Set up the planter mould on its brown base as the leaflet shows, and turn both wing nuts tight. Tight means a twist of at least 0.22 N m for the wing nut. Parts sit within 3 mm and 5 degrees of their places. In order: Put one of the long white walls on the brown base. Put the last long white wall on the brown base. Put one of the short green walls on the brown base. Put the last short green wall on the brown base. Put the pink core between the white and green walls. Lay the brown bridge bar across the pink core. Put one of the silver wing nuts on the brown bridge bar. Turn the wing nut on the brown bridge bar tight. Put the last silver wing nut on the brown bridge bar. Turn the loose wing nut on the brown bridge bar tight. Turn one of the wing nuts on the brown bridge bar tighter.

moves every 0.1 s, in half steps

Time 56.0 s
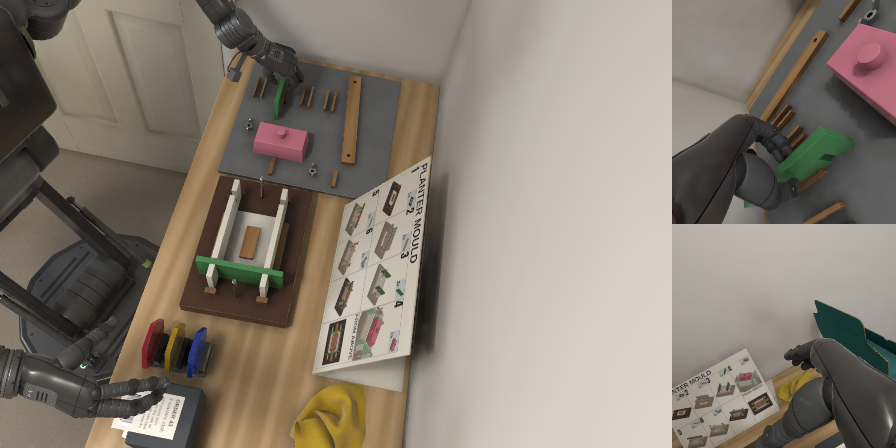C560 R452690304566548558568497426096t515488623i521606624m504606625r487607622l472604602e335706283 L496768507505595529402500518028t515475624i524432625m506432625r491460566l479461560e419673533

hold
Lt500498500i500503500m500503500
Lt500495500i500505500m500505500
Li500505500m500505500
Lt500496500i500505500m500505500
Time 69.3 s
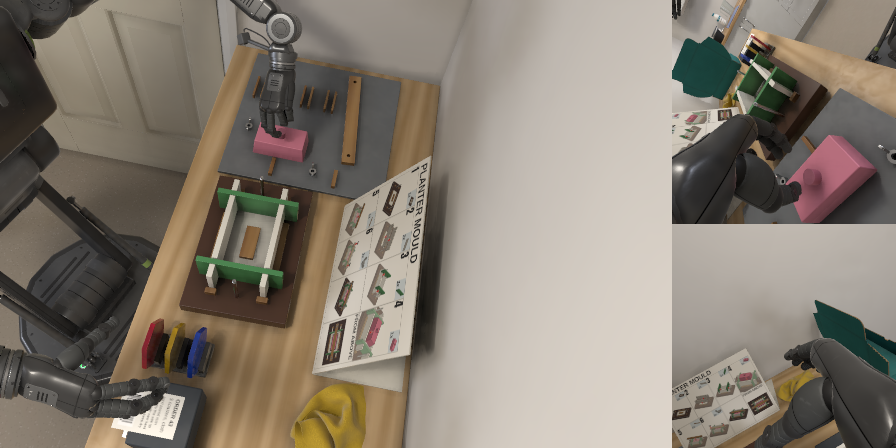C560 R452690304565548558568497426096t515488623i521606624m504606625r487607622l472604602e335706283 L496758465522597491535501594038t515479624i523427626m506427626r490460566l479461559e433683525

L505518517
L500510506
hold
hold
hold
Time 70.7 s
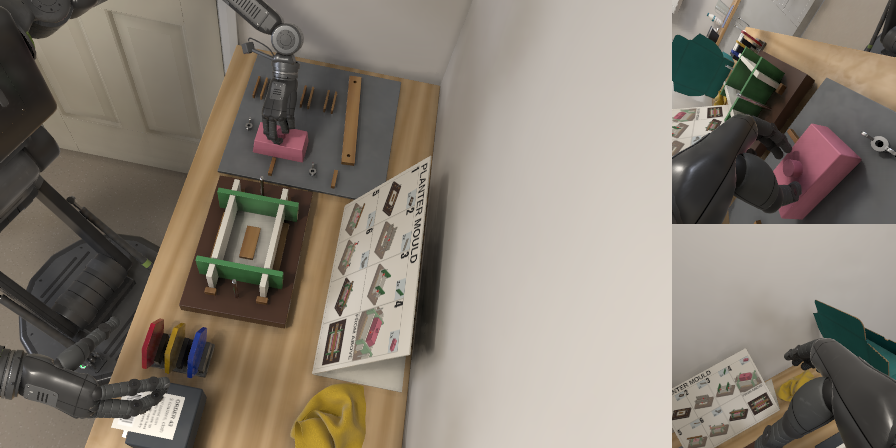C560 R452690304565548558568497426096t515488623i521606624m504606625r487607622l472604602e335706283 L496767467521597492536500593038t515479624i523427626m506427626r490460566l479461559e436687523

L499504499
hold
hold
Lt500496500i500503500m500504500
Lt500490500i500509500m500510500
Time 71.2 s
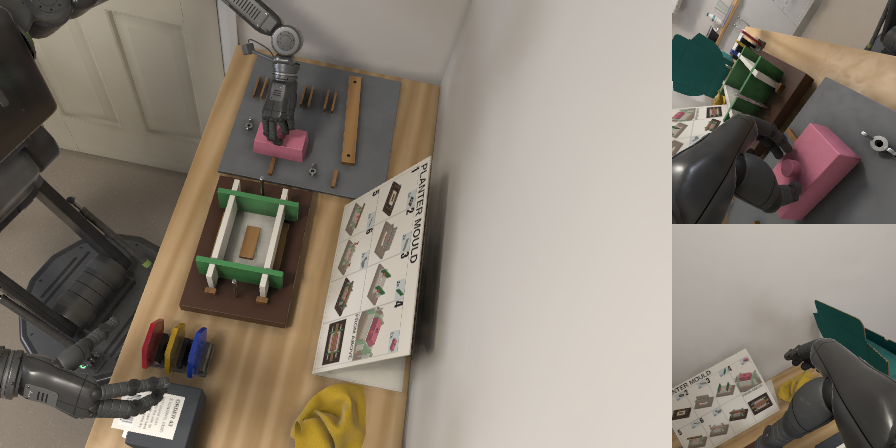C560 R452690304565548558568497426096t515488623i521606624m504606625r487607622l472604602e335706283 L496768467521597492536500593036t515479624i523427626m506428626r490460566l479461559e436688523

Lt500487500i500512500m500513500
Lt500494500i500507500m500503499
Lt501496498i500502499m500502498r500500499
Lt501492497i500502499m500503498r500500497l500500498
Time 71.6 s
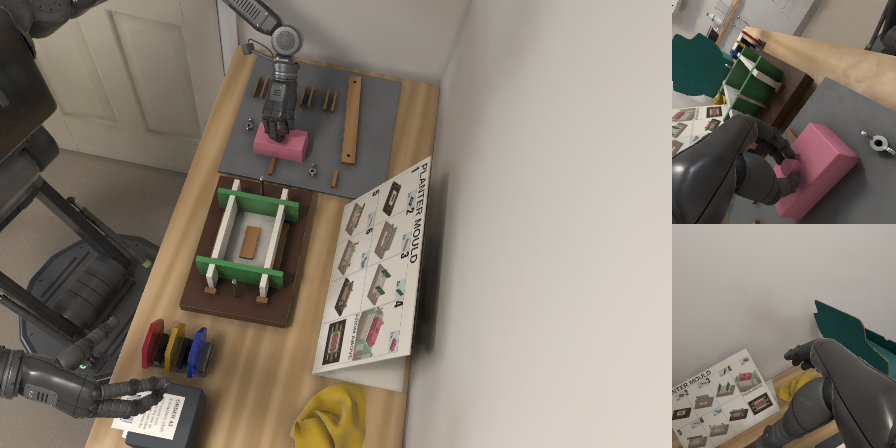C560 R452690304565548558568497426096t515488623i521606624m504606625r487607622l472604602e335706283 L496768467521597492536500593019t515470625i524437626m506436625r490460566l479461559e436688523

Lt502487496i499504498m500506498
Li499505498r500500497l501500497
Lt501488497i499506498m499506498r500500497
Ll501499498
Lr500500497l500500498
Lm500505498l500500498
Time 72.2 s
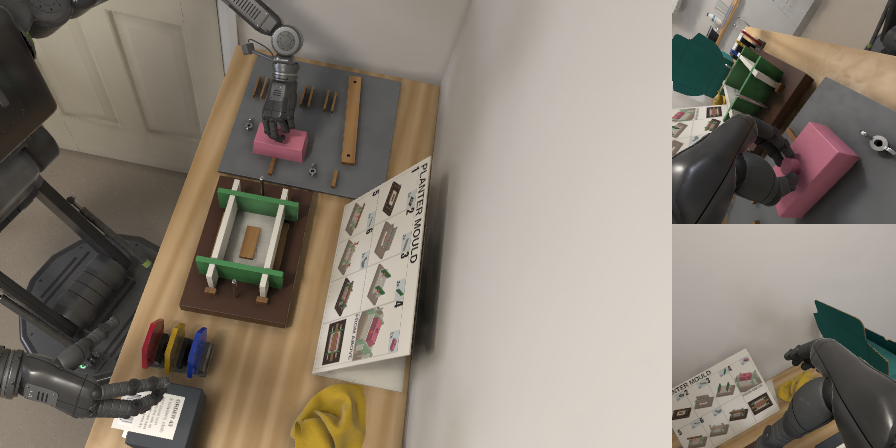C560 R452690304565548558568497426096t515488623i521606624m504606625r487607622l472604602e335706283 L496768467521597492536500593015t515468624i523437625m506439624r491460560l479460555e436688523

Lr500500497l500500498
hold
Lr499499498l500499498
L499496496
hold
Lr500499499l500499499
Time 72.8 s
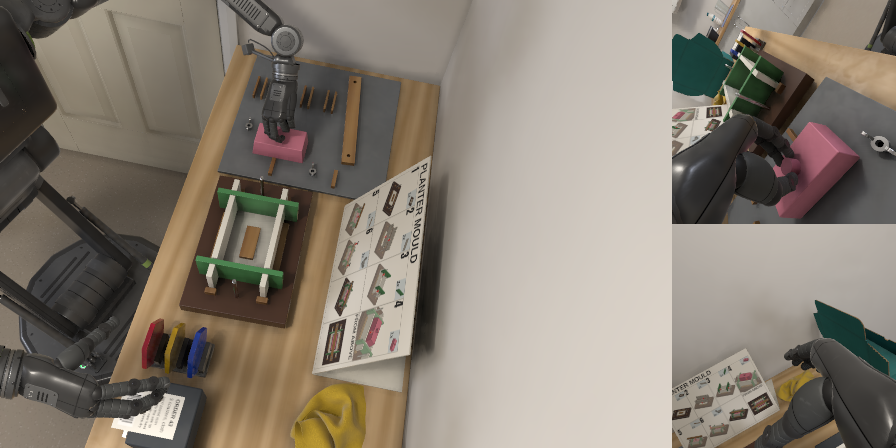C560 R452690304565548558568497426096t515488623i521606624m504606625r487607622l472604602e335706283 L496768466521597492536500593015t515468624i523437625m506439624r490459557l479459552e436688522

hold
hold
L499486499t500488496r500498499
L500470497
L509448489501496499500
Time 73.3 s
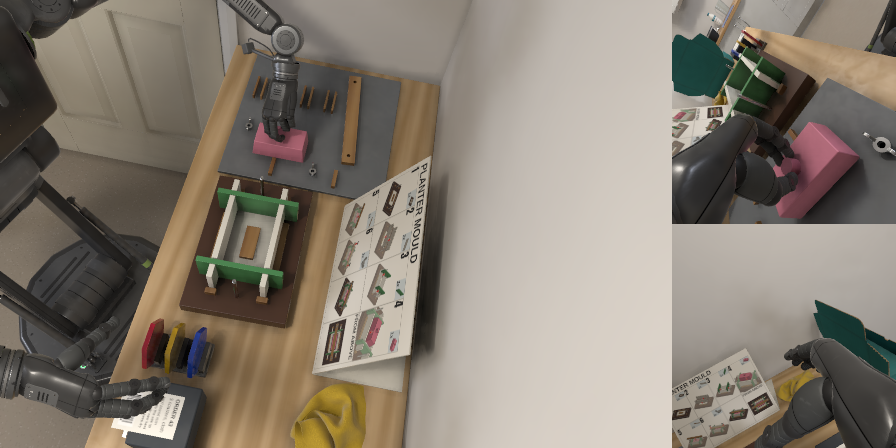C560 R452690304565548558568497426096t515488623i521606624m504606625r487607622l472604602e335706283 L496767466521597492536500593015t515468624i524437625m506439625r490458556l478459551e436687523

L516432476501490499500
L527420458500480500500
L539418442500472500500m500507498
L549420429499466499500e529498478
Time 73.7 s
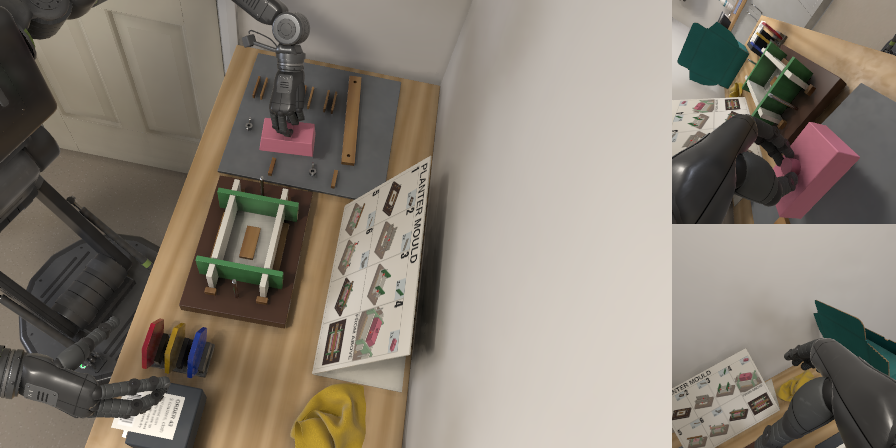C560 R452690304565548558568497426096t515488623i521606624m504606625r487607622l472604602e335706283 L502752459522597495524499597015t515467624i524437625m506438625r490457556l478459551e437685522

L553426422499462499500
L549432421500460500500
L542438419500458500500
L535442420499458499500
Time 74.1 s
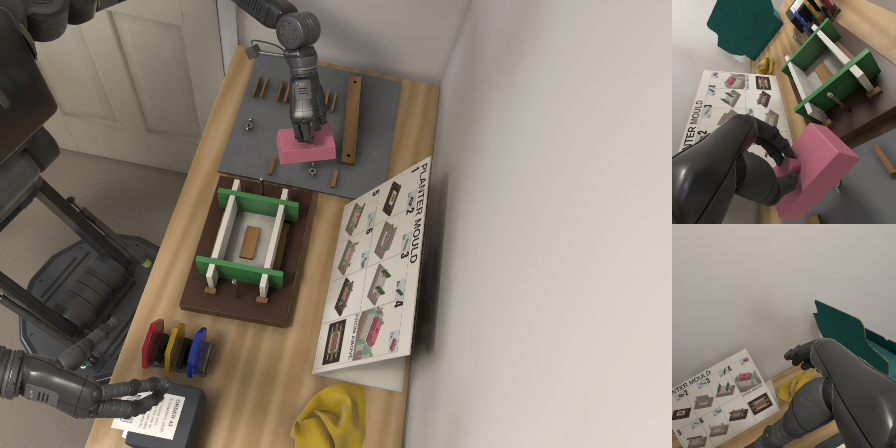C560 R452690304565548558568497426096t515488623i521606624m504606625r487607622l472604602e335706283 L512739444523597501497499600015t515467624i524437625m506439625r490457556l478459551e444686516

L529446423499460499500
L519450424499460499500
L508458427500458500500
L498466428501458499500
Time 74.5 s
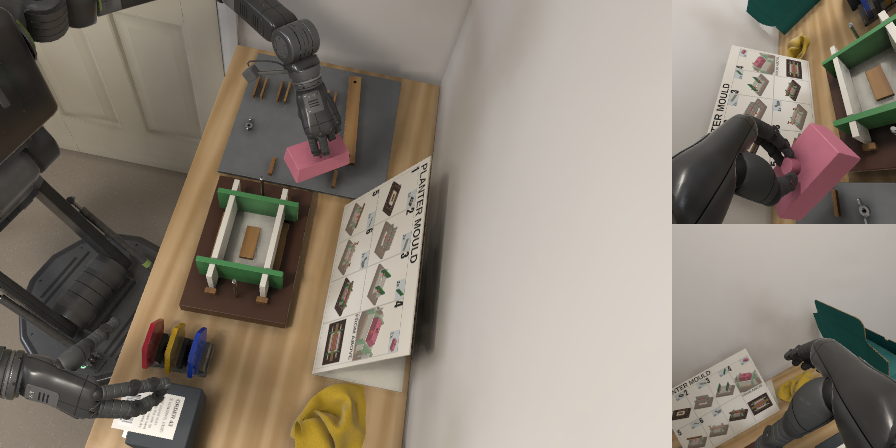C560 R452690304565548558568497426096t515488623i521606624m504606625r487607622l472604602e335706283 L517731429522597508469499595015t515467624i524437625m506439625r490457556l478459551e451686507

L488472432500458497500
L478480433499458499500
L467488435500458500500
L455496438500458500500e527502450
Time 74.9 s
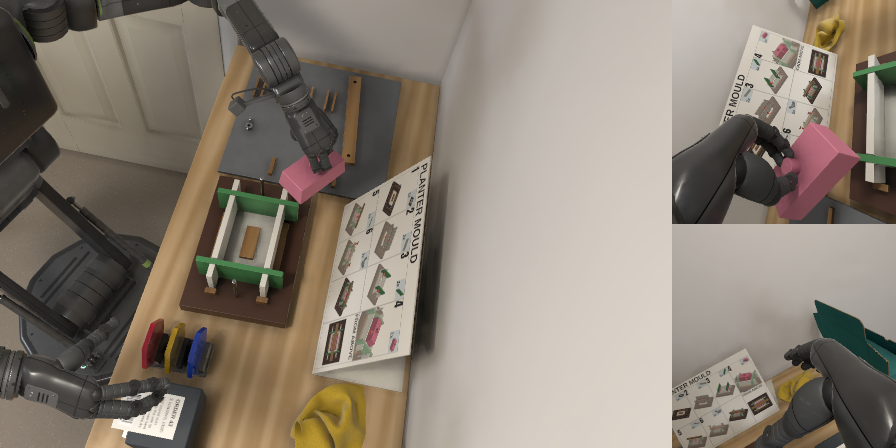C560 R452690304565548558568497426096t515488623i521606624m504606625r487607622l472604602e335706283 L514727416519597514444499583015t515467624i524437625m506439625r490457556l478459551e457687499

L447502440500458500500e526502448
L437508441500458500500
L431514444499458499500t500489497m500507496
L424520445499458499500
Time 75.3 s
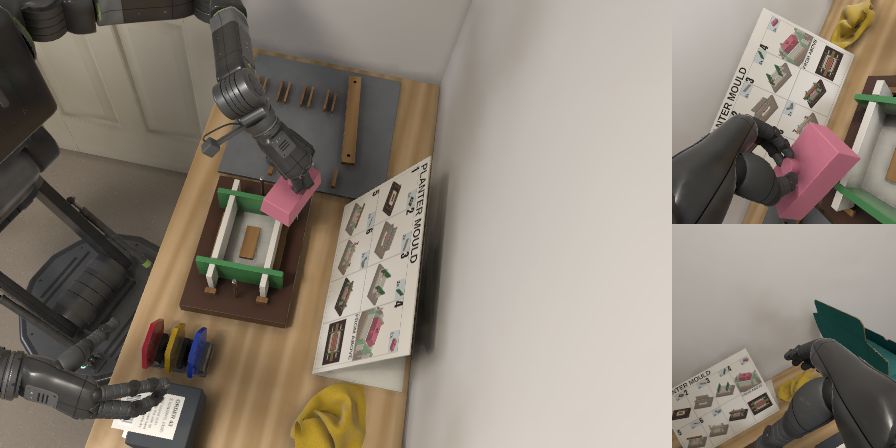C560 R452690304565548558568497426096t515488623i521606624m504606625r487607622l472604602e335706283 L502730404515597519423500563015t515467624i524437625m506439625r490457556l478459551e461688488

L418526448500460500500
L419532452500462500500
L426540460500466500500
L444548470501474501500e505530441
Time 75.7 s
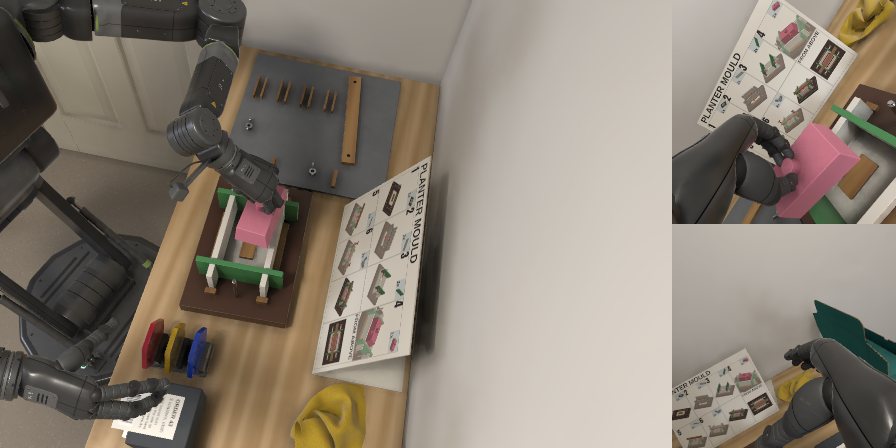C560 R452690304565548558568497426096t515488623i521606624m504606625r487607622l472604602e335706283 L487737394510597521409500541015t515468624i524438625m507439624r490457556l478459551e465695474

L461554479501482501500e500528456
L480558491e495528480
L492560500e493526493
L498552504
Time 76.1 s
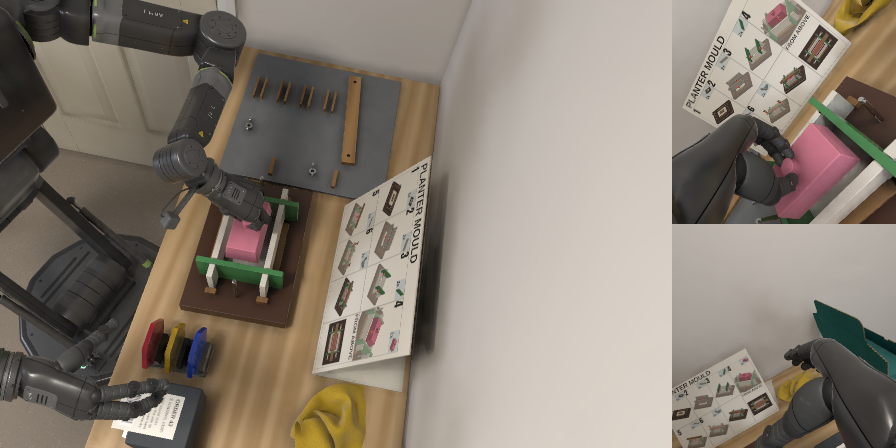C560 R452690304565548558568497426096t515488623i521606624m504606625r487607622l472604602e335706283 L482749391508597523406499533015t515468624i524438625m507439624r490457556l478459551e464701468

L500542503
L499528501
L497516500
L499506501
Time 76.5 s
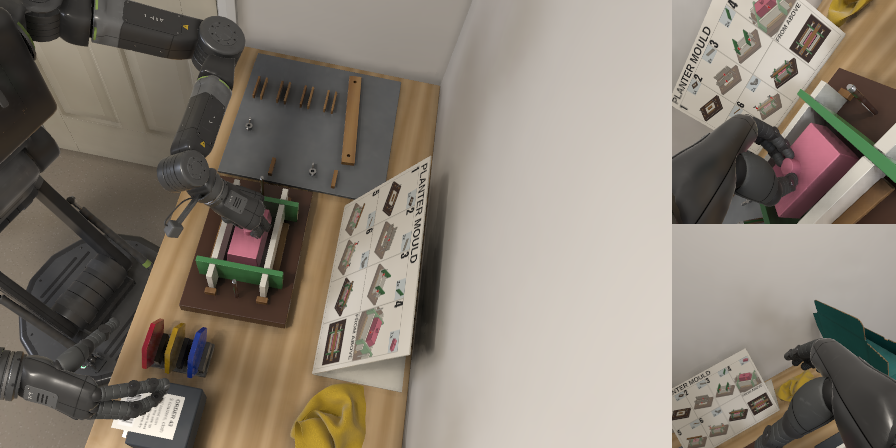C560 R452690304565548558568497426096t515488623i521606624m504606625r487607622l472604602e335706283 L482756392507597523406499534015t515468624i524438625m507439624r490457556l478459551e463704468

hold
hold
hold
hold
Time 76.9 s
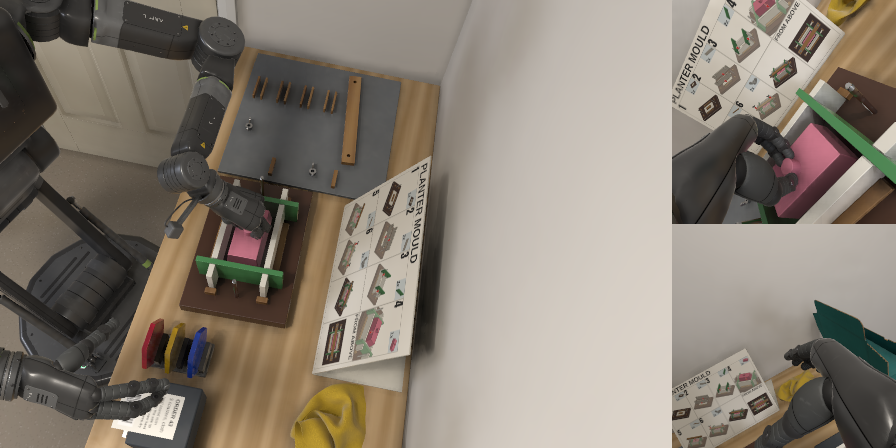C560 R452690304566548558568497426096t515488623i521606624m504606625r487607622l472604602e335706283 L482757392507597523406499534015t515468624i524438625m507439624r490457556l478459551e463704468

hold
L498494504
hold
hold
